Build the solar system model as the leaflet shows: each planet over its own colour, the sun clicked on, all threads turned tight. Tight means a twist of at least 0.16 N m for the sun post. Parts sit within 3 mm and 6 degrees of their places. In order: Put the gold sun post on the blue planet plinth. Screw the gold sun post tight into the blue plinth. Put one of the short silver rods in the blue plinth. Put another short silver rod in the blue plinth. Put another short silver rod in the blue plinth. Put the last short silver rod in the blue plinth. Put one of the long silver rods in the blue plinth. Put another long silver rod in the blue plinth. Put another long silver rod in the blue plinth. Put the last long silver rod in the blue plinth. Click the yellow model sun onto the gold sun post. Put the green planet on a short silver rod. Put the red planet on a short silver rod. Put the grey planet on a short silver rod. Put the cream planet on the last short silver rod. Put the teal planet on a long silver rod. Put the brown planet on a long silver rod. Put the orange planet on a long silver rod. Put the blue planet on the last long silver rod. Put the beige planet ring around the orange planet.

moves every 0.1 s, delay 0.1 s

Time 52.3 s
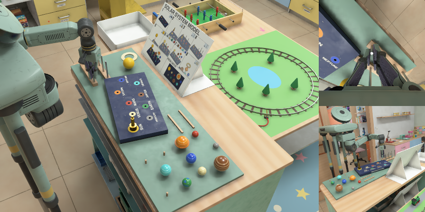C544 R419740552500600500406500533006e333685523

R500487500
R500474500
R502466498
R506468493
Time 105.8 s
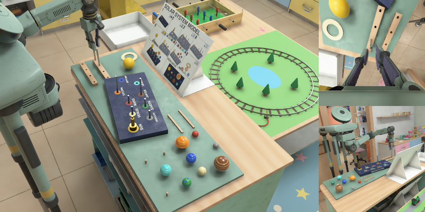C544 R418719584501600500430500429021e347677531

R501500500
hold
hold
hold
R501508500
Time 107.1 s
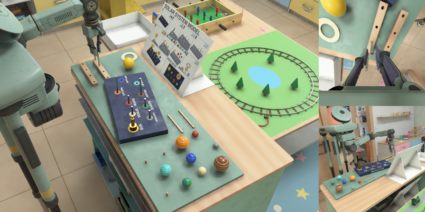C544 R419727584500600500430500429020e346681532

hold
hold
hold
hold
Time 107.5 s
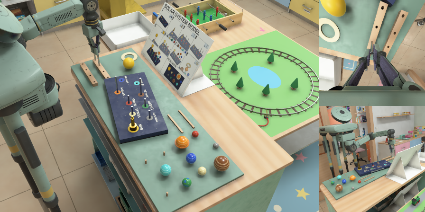C544 R419727584500600500430500429007e346681532

hold
hold
hold
hold
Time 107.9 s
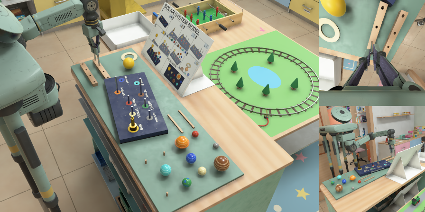C544 R419727584500600500430500429006e346681532

R500489500
R500477500
R501469499
R504470496
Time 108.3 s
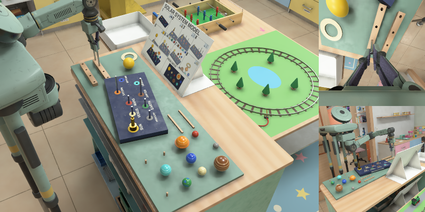C544 R419721584500600500430500429006e347679532

R513475487
R522484477
R529493469
R533500465
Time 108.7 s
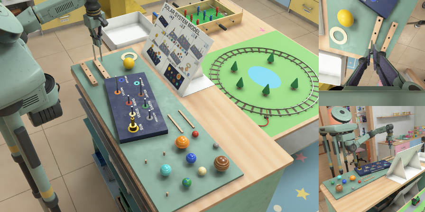C544 R427712576500600501430500429006e351672531

R535503463499500500500
R536504463
R535506464
R533508465
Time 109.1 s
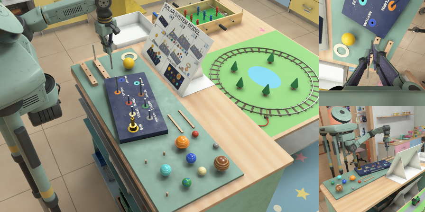C544 R440713562500600500430500428006e355671533

R525512473
R517514482
R508510492
hold
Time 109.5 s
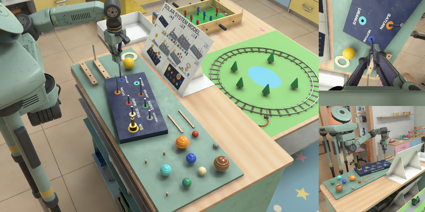C544 R449718552500600500430500429006e361670536

hold
hold
R500500500
hold
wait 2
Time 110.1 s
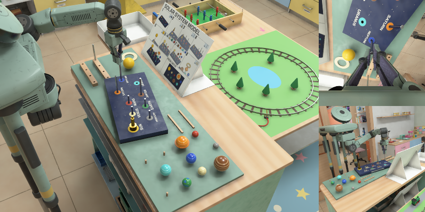C544 R450719552500600500430500428006e362671536

R501502501
R501503502
R501505501
R500505500
R500505500
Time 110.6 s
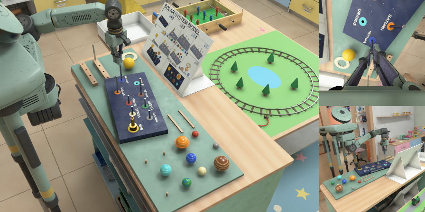C544 R450720552500600500430500428006e362671536

R500505500
R500505500
R500505500
R500505500
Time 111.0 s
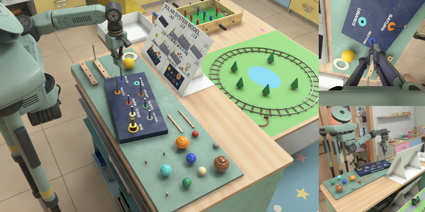C544 R450722552500600500430500429006e362672536

R500506500
R500506500
R500506500
R500505500
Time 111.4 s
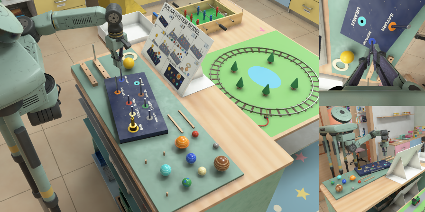C544 R450724552500600500430500429006e361673537

R500504500
hold
hold
R500501500500500501511
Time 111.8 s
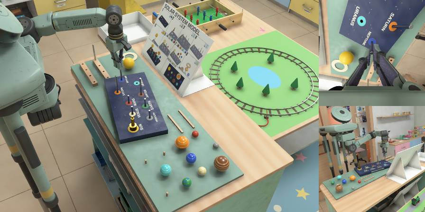C544 R450726552500600500430500429006e361674537

hold
R500500500500500500500
hold
hold
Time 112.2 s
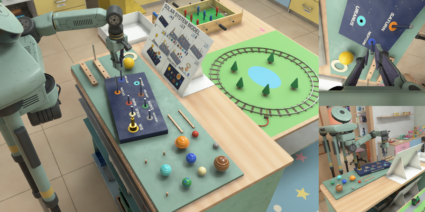C544 R450726552499600500430499428018e361674537

hold
R500487500
R499473501
R494466506500500500503
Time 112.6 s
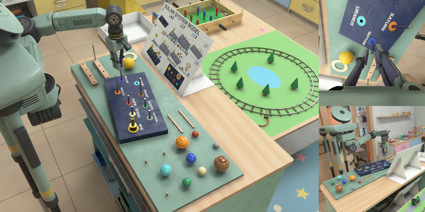C544 R450724552500600500430499429018e362673537

R488470514
R477481527
R468492537
R462500543
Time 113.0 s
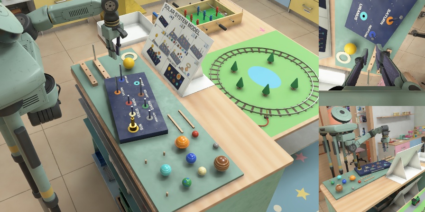C544 R443712560500600500430500429021e358670534

R461504545
R462505545e486506495
R462505543
R461506544
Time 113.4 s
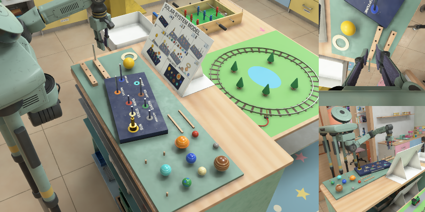C544 R429713576500600499430499429021e353673533

R464508542501500500500
R472513533
R480515523
R490511511
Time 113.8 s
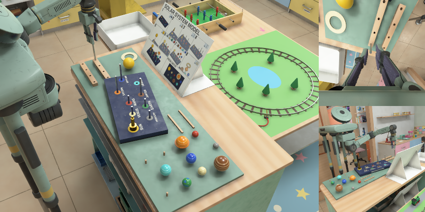C544 R414717594500600499430500428021e350677533

hold
hold
hold
R500500501
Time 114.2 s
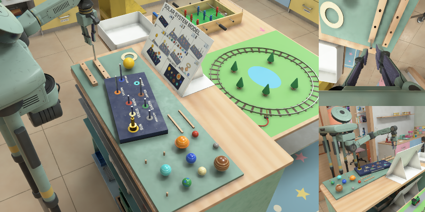C544 R412719596500600500430500428021e350678533

hold
hold
hold
R502508501
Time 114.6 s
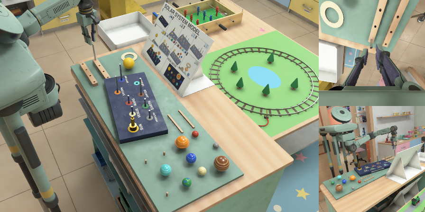C544 R412719596500600500430500428021e350678533

R502516502
R501520501
R500518500
R500512500
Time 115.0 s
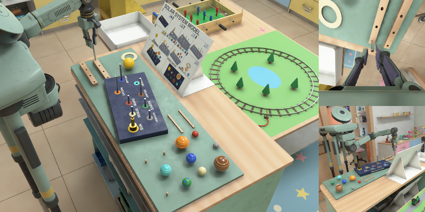C544 R412725596500600500430500429021e350680534

hold
hold
R500499500500500500479
hold
hold
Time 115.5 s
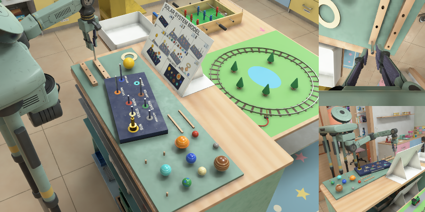C544 R412727596500600500430500428020e349682534

hold
hold
hold
hold
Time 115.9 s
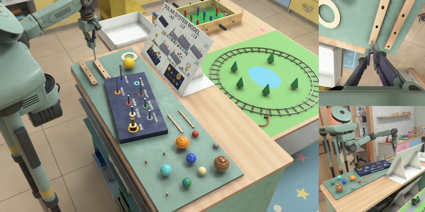C544 R412727596500600500430500428007e349682534

hold
hold
hold
R500487500
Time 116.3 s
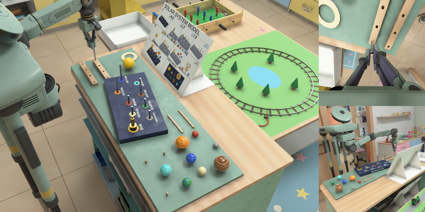C544 R412727596500600500430500428006e349682534

R500474499
R503466497
R507469494
R518476484
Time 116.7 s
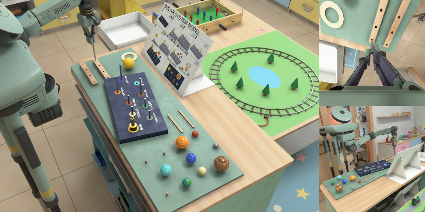C544 R413719596500600500430500428006e351678533

R529486473
R538495466
R541501464
R542503463
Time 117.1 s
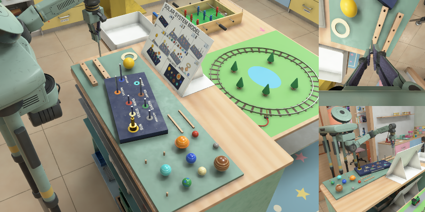C544 R426712584499600501430500429006e355673534

R543502461
R542502462
R542502462
R541503463
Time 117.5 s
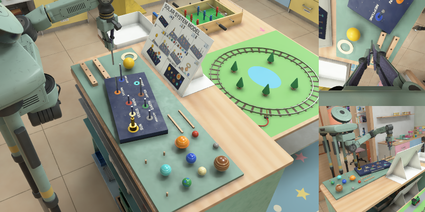C544 R441713570499600501430500429006e360671535

R541503463
R541504463
R540506464
R532510471
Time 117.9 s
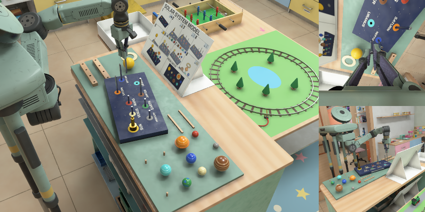C544 R458714555499600500430500428006e371669538

R521513481
R510510491
hold
hold
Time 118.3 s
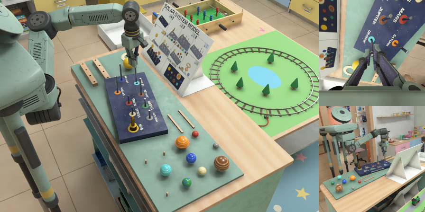C544 R468718546499600500430500428006e379669540

hold
R500500500
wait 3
R501502501
R501503502
R501505501
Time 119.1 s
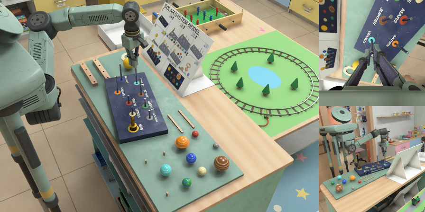C544 R468719546500600500430500428006e379670540

R500505500
R500506500
R500505500
R500506500
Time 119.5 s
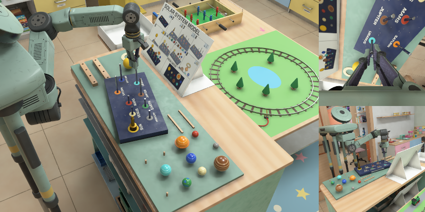C544 R468721546500600500430500428006e379671540

R500506500
R500506500
R500505500
R500505500
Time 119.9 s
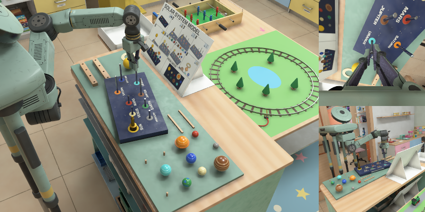C544 R468723546500600500430500428006e379672541

R500505500
R500505500
R500504500
hold
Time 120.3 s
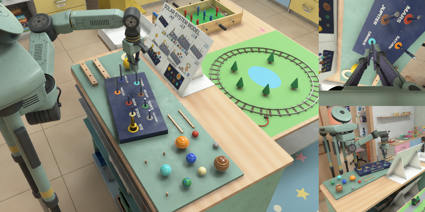C544 R468726546500600500430500428006e379673541

hold
R500501500500500500511
hold
hold
